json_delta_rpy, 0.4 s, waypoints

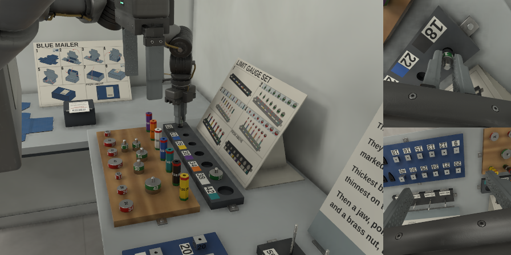R 312 -155 386, 0 0 -100, 0 100 0, 110. L 618 445 35, 0 0 -100, 91 42 0, 17. Base. Camera 172 -652 540, 37 83 -41, 92 -40 3

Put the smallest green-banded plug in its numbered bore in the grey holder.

{"right": {"position": {"x": -0.1, "y": 0.1, "z": 0.0}}, "left": {"position": {"x": 0.4, "y": 0.0, "z": -11.1}, "grip": 0.00}}
